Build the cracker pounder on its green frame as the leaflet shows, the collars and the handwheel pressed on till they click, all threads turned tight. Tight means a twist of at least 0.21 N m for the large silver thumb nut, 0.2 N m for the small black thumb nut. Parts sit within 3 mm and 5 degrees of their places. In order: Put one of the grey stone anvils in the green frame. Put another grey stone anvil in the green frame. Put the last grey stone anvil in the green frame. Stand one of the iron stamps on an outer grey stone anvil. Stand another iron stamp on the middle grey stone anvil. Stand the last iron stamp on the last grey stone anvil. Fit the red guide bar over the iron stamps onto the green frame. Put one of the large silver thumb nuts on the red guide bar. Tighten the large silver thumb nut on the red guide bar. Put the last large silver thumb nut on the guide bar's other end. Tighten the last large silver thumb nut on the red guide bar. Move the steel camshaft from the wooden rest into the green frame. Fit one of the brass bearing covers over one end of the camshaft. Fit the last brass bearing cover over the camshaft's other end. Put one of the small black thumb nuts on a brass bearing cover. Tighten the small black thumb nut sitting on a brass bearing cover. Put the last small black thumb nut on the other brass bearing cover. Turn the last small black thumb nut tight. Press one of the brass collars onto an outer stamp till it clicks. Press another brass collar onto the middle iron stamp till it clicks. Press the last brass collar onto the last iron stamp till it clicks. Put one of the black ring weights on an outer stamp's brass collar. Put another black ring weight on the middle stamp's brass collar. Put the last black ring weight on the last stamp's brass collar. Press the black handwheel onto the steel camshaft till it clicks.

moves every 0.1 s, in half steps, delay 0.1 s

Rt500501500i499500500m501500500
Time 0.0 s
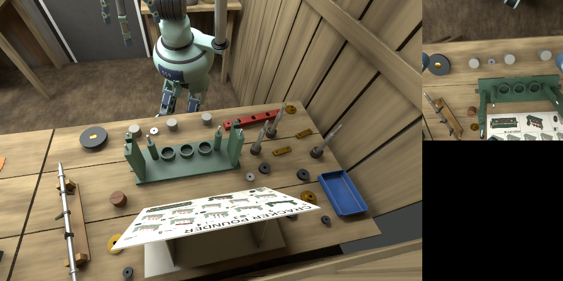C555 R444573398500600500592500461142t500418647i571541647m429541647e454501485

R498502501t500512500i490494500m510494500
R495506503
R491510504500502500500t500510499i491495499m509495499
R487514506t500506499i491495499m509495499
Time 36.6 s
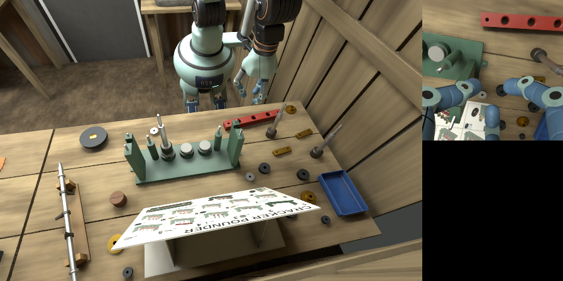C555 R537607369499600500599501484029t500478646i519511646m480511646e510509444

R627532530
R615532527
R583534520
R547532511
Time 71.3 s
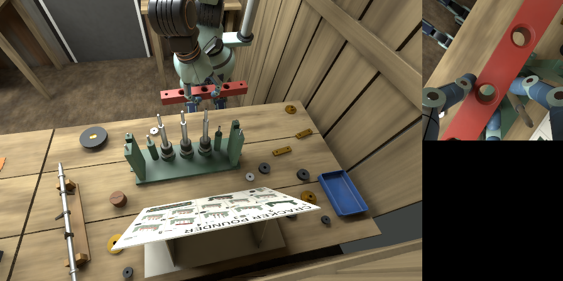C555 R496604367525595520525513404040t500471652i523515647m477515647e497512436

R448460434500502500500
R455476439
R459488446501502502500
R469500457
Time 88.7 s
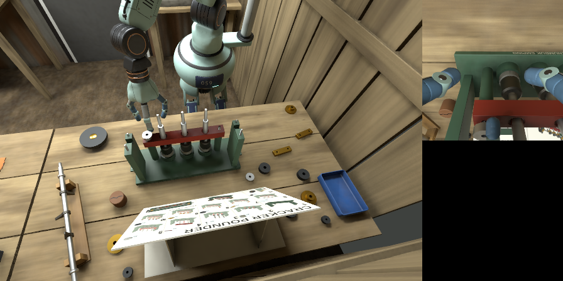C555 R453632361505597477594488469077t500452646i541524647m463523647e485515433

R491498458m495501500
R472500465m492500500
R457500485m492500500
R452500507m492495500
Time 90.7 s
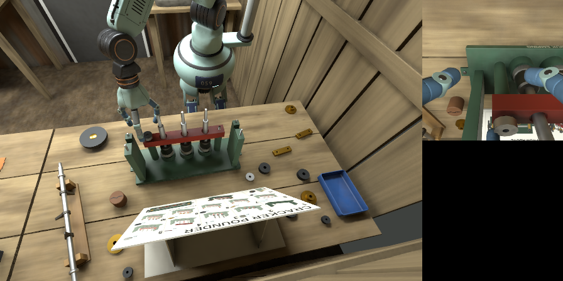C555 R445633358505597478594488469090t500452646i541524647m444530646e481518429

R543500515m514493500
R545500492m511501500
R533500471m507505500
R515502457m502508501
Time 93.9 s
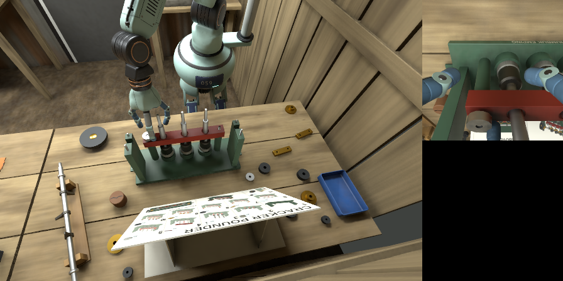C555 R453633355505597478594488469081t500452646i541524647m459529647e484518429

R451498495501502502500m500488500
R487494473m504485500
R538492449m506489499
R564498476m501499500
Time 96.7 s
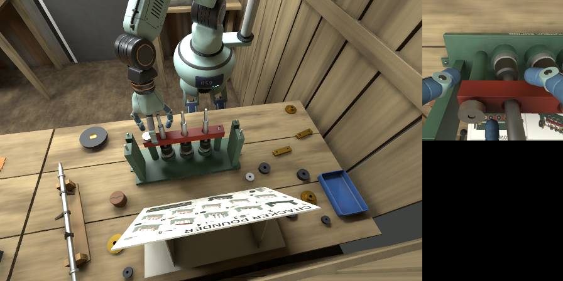C555 R457633353504597478594489469079t500452646i541524647m459523646e486518428

R454500491
R445500491m500496500
R449500496
R485492469m502483501
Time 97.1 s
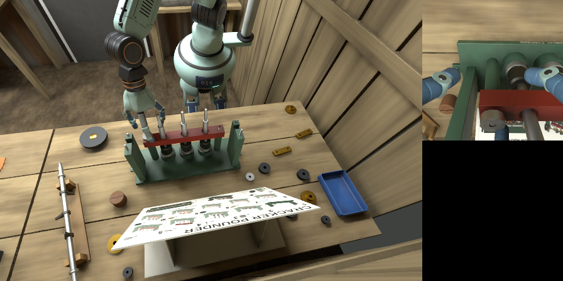C555 R448633354504598479595489470088t500452646i541524647m457543645e481520427

R529488444m505476501
R560498473m503489500
R564506523m500498500
R528506549m499502500
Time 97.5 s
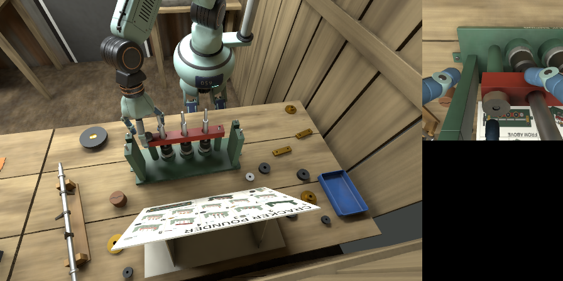C555 R452632348504598479594489469078t500452646i541524647m460522646e483521425

R487504546
R462502518
R454500491
R447500490m500496500
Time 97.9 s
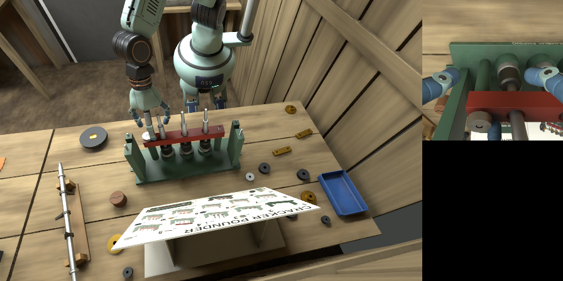C555 R452633355504597478595489469081t500452646i541524647m461533646e483519428

R446498495m494487501
R473496471m491478502
R504492447m491471502
R519500466m493473500
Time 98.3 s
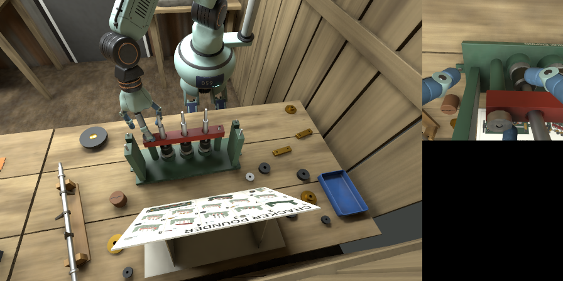C555 R448633352504598478595490472085t500452646i541524647m463542646e481521426

R526504499m500495499
R518502509m502504500
hold
Rm501504500
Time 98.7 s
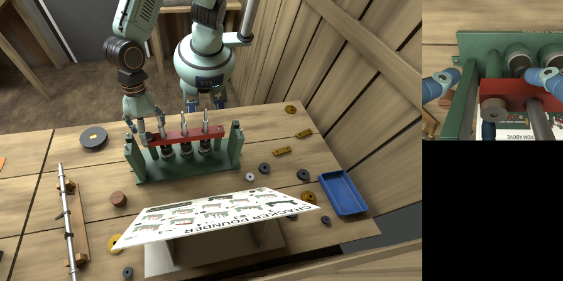C555 R451633349504597478594489469079t500452646i541524647m458520646e483521425

Rm500502500
Rt500505500i496498499m505498500
hold
R500498500502502499500t500505500i496498500
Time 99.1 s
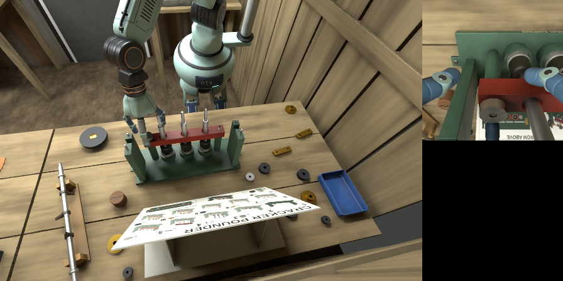C555 R451633349504597478594489469075t500455646i540523646m461522646e483521425

R503494496512500501500t500505500i496498500m504498500
R505488491521498503500t500505500i496498500m504498500
R506484480529500504500t500505500i496498500m504498500
R504486471529496506500t500505500i496498500m504498500
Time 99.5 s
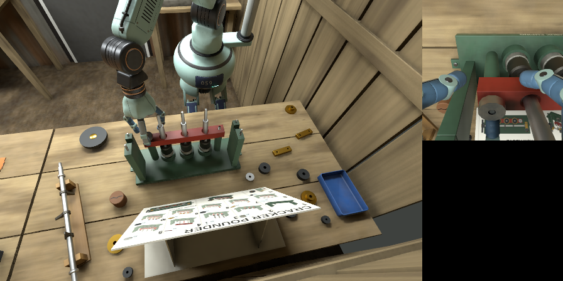C555 R452631348503599489594494468064t500461646i535520646m466520646e483524421

R502492477518478505500t500505500i496498500m504498500
R501500488505458502500t500505500i496498500m504498500
R501502497500448500500t500504500i496498500m504498500
R502502499498450501500t500504500i496497500m504498500
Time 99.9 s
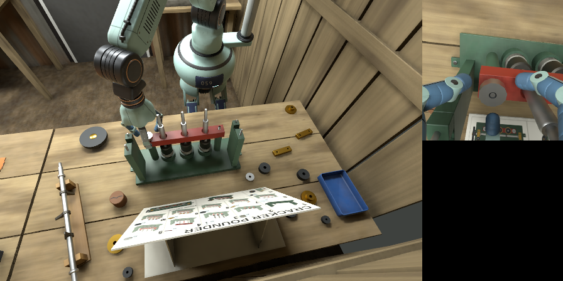C555 R452630344500600500599500483054t500467646i531518646m469518646e483528416

R501502497498470501500t500504500i497497500m504497500
R502500499500490500500t500504500i496498500m504497500
R500500500t500504500i496498500m504497500
Rt500504500i496498500m504498500
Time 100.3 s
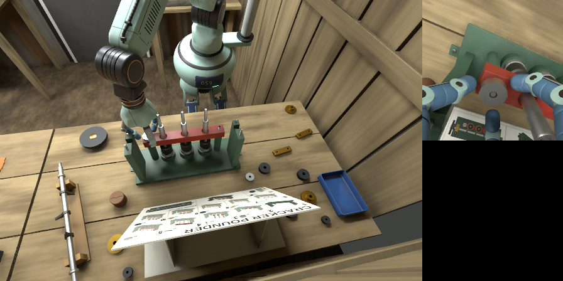C555 R452630344500600500600500507042t500472646i526515646m475514646e483529416

Rt500504500i496498500m504498500
Rt500504500i496498500m504498500
Rt500504500i496498500m504498500
Rt500499500i496498500m504498500
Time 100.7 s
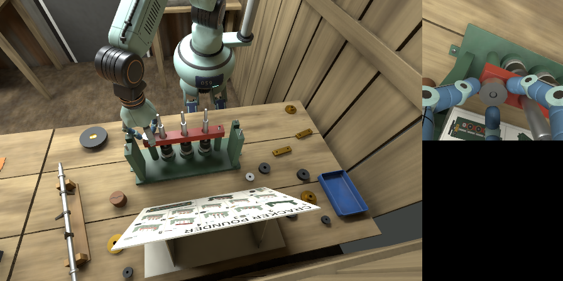C555 R452630344500600500600500507033t500476646i522513646m479512646e483529416

Ri501500500m504498500
Rm504498500
Rm504497500
Rm504497500
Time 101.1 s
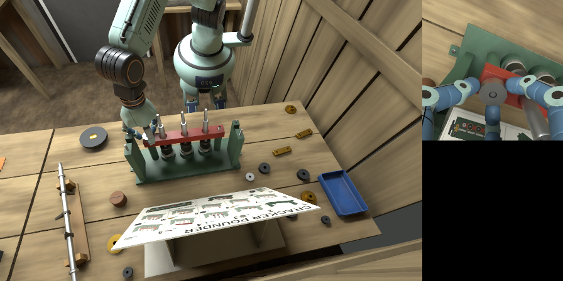C555 R452630344500600500600500507030t500475647i522513647m484509647e483529416

Rt500506498i493496497m507496496
Rt500514495i483490492m516491490
Rt500515494i481489491m518490489
R500500500500502500500t500516493i479488489m521488487
R499500503500510500500t500519491i475486486m524486484
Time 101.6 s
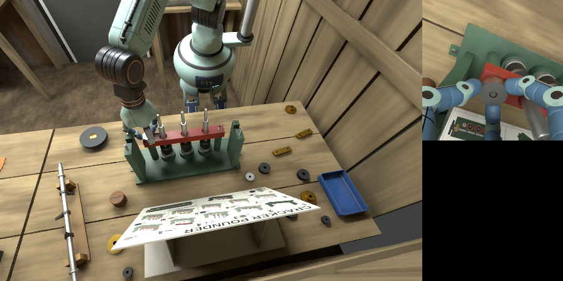C555 R452630344500600500600500506025t500478646i520511646m486508646e483529416

R499498503500518500500t500522488i472484482m527484480
R500498504500526500500t500524487i469483479m529482477
R500498504500532500500t500527484i466482475m532480473
R501498506500534500500t500528483i464481474m533478471
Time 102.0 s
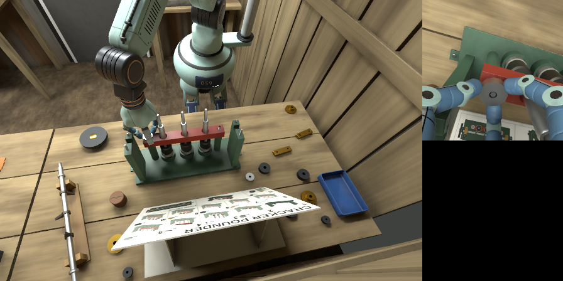C555 R452630344500600500599500489024t500479645i520510645m487510646e483528416

R501498506500536500500m532477471
R501498506502536499500i466483475
R501498506502534499500
R501498506500522500500t500527484i465486476m530473471
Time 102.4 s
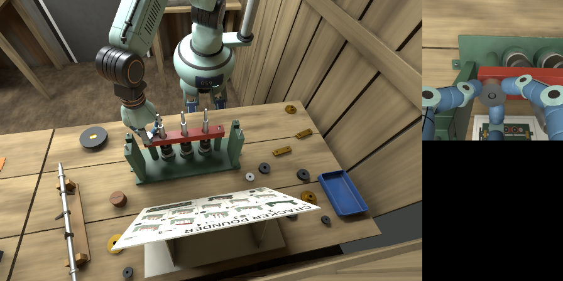C555 R452630344500600500594500467023t500479645i519508645m489513646e483528417

hold
Ri464488475m528470470
hold
Rt500521489i473488483m526477477
R503496505t500507497i489497496m509491495
R503492505t500499500i501500500m499500500
R501476511t500497500i502502500m497501500
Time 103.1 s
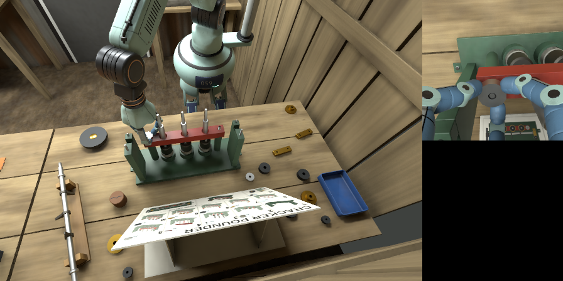C555 R452630344500600499592500461025t500478645i520507645m488514646e483528417

R499452512500504500500t500496500i504503500m497502500
R499420512500508500500t500490500i508507501m487504499
R499394507502512499500t500492501i507507501m487503500
R504378494502514499500m490501500
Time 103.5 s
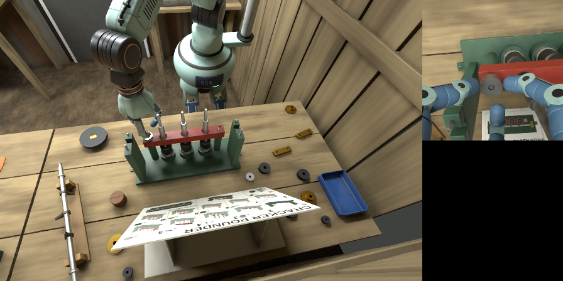C555 R452620347500600499591500458036t500473645i524510645m482516646e484524421

R517384481500516500500t500498501i502503501m495499501
R553424468500516500500
R591472459502518499500
R612512455502520499500
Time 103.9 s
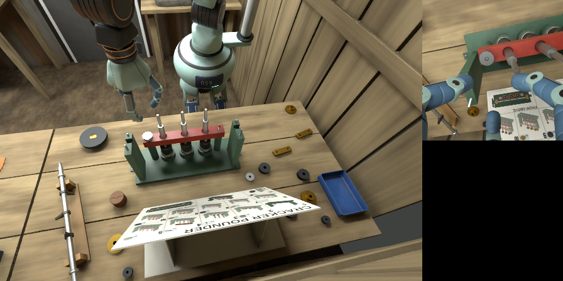C555 R458597343500600499585500448049t500467647i528516647m472517647e487521424

R619534456502520499500
R617540457499522498500
R615540458499522498500
R618542459499522498500
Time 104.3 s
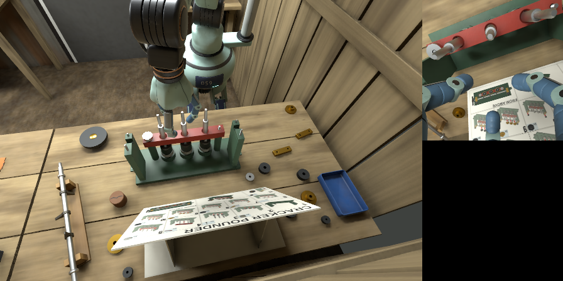C555 R482602334500600500576500435050t500467647i529516647m472517647e496524419

R616542460499522498500
R615546463499522498500
R616550464499522498500
R616556469499522498500
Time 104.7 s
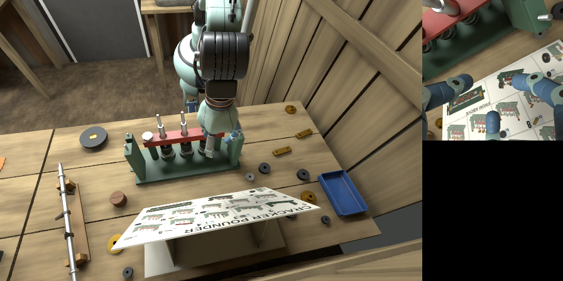C555 R508612325500600500564500423050t500467647i529516647m472517647e505533410

R611560473499520498500
R610562474498520501500
R602568478498518501500
R572590499499518498500
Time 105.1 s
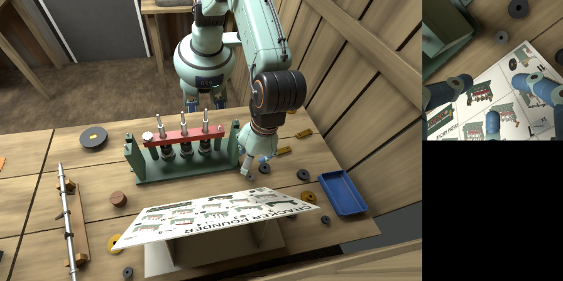C555 R533624319499600500551500414050t500467647i529516647m472517647e517545403

R534608519499516498500
R499614534499514498500
R481608540499512498500
R482582531499508498500
